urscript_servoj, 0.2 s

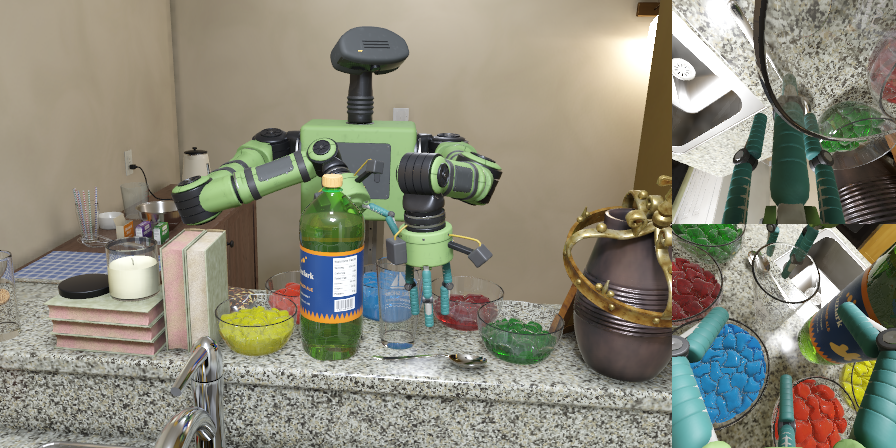R joints 75 25 -69 129 -141 84 10, 482 52 159, 68 45 -57, 72 -27 64, 102. L joints 89 10 -69 41 -110 108 114, 615 156 91, -4 10 -99, -100 7 5, 42. Torso joints 872. Camera 1544 96 491, -96 -10 -27, -10 99 1
servoj([1.3166, 0.4309, -1.2076, 2.2439, -2.4652, 1.4671, 0.1729]) # right
rq_move(0) # right
servoj([1.5560, 0.1816, -1.2107, 0.7196, -1.9241, 1.8775, 1.9846]) # left
rq_move(150) # left
set_torso([0.872])

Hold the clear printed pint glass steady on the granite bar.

servoj([1.3156, 0.4344, -1.2065, 2.2448, -2.4642, 1.4647, 0.1716]) # right
servoj([1.5558, 0.1817, -1.2104, 0.7224, -1.9257, 1.8753, 1.9851]) # left
